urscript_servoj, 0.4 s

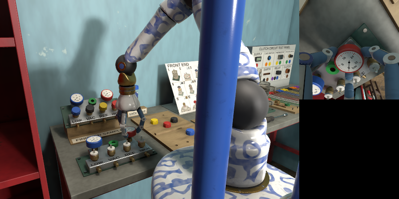R joints 10 34 42 115 -33 44 -156, 438 169 58, 0 0 -100, -89 -46 0, 49, tips 0 -32 146, 28 17 146, -28 16 146. Torso joints 514. Base. Camera -306 328 407, 91 -30 -29, -31 -95 -1
servoj([0.1671, 0.5966, 0.7276, 2.0007, -0.5715, 0.7606, -2.7185])
rq_move(167)
set_thumb([0.000, -0.032, 0.146])
set_index([0.028, 0.017, 0.146])
set_middle([-0.028, 0.016, 0.146])
set_torso([0.514])
set_base([0.000, 0.000, 0.0000])

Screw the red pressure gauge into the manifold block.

servoj([0.1555, 0.6074, 0.7136, 2.0014, -0.5808, 0.7482, -2.6980])
rq_move(193)
set_thumb([0.000, -0.012, 0.137])
set_index([0.002, 0.001, 0.133])
set_middle([-0.003, 0.001, 0.133])
